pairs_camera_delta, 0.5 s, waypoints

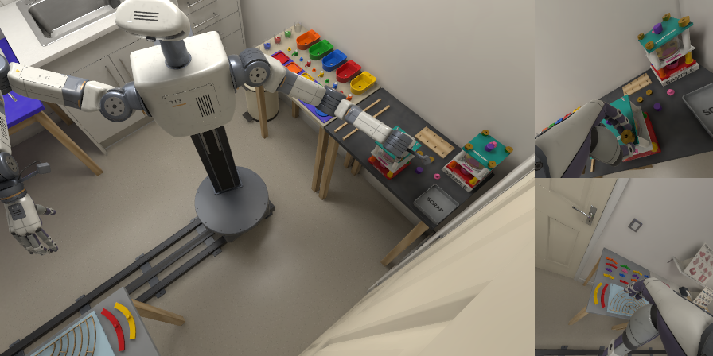R -621 150 950, 6 47 88, 30 83 -46, 96, tips 15 -12 123, 21 106 124, 4 106 125, -13 107 122, -28 104 102. L 512 -85 1268, 6 47 88, -65 69 -32, 20, tips 15 -28 125, 25 -62 126, 7 -63 126, -10 -40 66, -21 -39 60. Base. Camera 1276, -6 -47 -88

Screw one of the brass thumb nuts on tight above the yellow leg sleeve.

R: position x=+0 y=+0 z=+0 | L: position x=+1 y=+0 z=+2 rotation rx=+2.7 ry=+24.0 rz=+45.4 grip=-16 thumb thumb_x=+1 thumb_y=-11 thumb_z=-3 index index_x=-1 index_y=+5 index_z=-2 middle middle_x=-1 middle_y=+4 middle_z=-3 ring ring_x=+0 ring_y=+0 ring_z=-4 little little_x=+1 little_y=+0 little_z=-3 | base forward=+0 left=+0 turn_left=+0.0
